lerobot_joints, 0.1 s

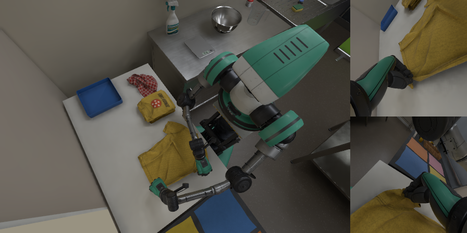R joints 38 9 -57 104 49 -74 -18, 344 152 892, 0 6 -100, 8 100 6, 0, tips 14 44 124, 22 50 126, 2 50 126, -12 47 122, -28 49 110. L joints 59 16 -42 51 72 -73 -75, 614 91 857, 15 4 -99, -5 100 3, 0, tips 12 -39 125, 19 -52 126, 4 -47 125, -13 -47 122, -28 -49 109. Torso joints 291. Base. Camera 613 160 1916, -28 -34 -90, -83 55 5
{"right_j1.pos": 38.3, "right_j2.pos": 9.1, "right_j3.pos": -57.3, "right_j4.pos": 104.1, "right_j5.pos": 48.8, "right_j6.pos": -74.4, "right_j7.pos": -18.5, "right_grip.pos": 0, "right_thumb_x.pos": 14.2, "right_thumb_y.pos": 44.4, "right_thumb_z.pos": 124.5, "right_index_x.pos": 21.9, "right_index_y.pos": 50.4, "right_index_z.pos": 125.7, "right_middle_x.pos": 2.1, "right_middle_y.pos": 50.3, "right_middle_z.pos": 125.9, "right_ring_x.pos": -12.5, "right_ring_y.pos": 47.0, "right_ring_z.pos": 121.8, "right_little_x.pos": -27.7, "right_little_y.pos": 48.9, "right_little_z.pos": 109.5, "left_j1.pos": 59.0, "left_j2.pos": 15.6, "left_j3.pos": -42.0, "left_j4.pos": 51.5, "left_j5.pos": 72.0, "left_j6.pos": -73.0, "left_j7.pos": -74.7, "left_grip.pos": 0, "left_thumb_x.pos": 12.5, "left_thumb_y.pos": -38.8, "left_thumb_z.pos": 124.7, "left_index_x.pos": 19.5, "left_index_y.pos": -51.6, "left_index_z.pos": 125.9, "left_middle_x.pos": 4.2, "left_middle_y.pos": -47.1, "left_middle_z.pos": 124.8, "left_ring_x.pos": -12.6, "left_ring_y.pos": -46.6, "left_ring_z.pos": 121.7, "left_little_x.pos": -27.9, "left_little_y.pos": -49.3, "left_little_z.pos": 109.3, "t1.pos": 290.7, "forward.pos": 0.0, "left.pos": 0.0, "turn_left.pos": 0.0}

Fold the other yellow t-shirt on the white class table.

{"right_j1.pos": 38.0, "right_j2.pos": 10.9, "right_j3.pos": -56.0, "right_j4.pos": 106.8, "right_j5.pos": 50.1, "right_j6.pos": -75.3, "right_j7.pos": -18.3, "right_grip.pos": 0, "right_thumb_x.pos": 19.1, "right_thumb_y.pos": 76.5, "right_thumb_z.pos": 107.1, "right_index_x.pos": 19.1, "right_index_y.pos": 31.8, "right_index_z.pos": 116.8, "right_middle_x.pos": 4.8, "right_middle_y.pos": 40.2, "right_middle_z.pos": 120.5, "right_ring_x.pos": -12.5, "right_ring_y.pos": 47.2, "right_ring_z.pos": 121.8, "right_little_x.pos": -27.6, "right_little_y.pos": 48.8, "right_little_z.pos": 109.5, "left_j1.pos": 59.2, "left_j2.pos": 15.7, "left_j3.pos": -42.1, "left_j4.pos": 51.9, "left_j5.pos": 71.8, "left_j6.pos": -73.3, "left_j7.pos": -74.2, "left_grip.pos": 0, "left_thumb_x.pos": 17.6, "left_thumb_y.pos": -61.9, "left_thumb_z.pos": 115.3, "left_index_x.pos": 19.4, "left_index_y.pos": -36.5, "left_index_z.pos": 119.8, "left_middle_x.pos": 4.5, "left_middle_y.pos": -42.5, "left_middle_z.pos": 122.4, "left_ring_x.pos": -12.6, "left_ring_y.pos": -46.5, "left_ring_z.pos": 121.7, "left_little_x.pos": -27.8, "left_little_y.pos": -49.3, "left_little_z.pos": 109.3, "t1.pos": 290.7, "forward.pos": 0.1, "left.pos": 0.0, "turn_left.pos": 0.0}
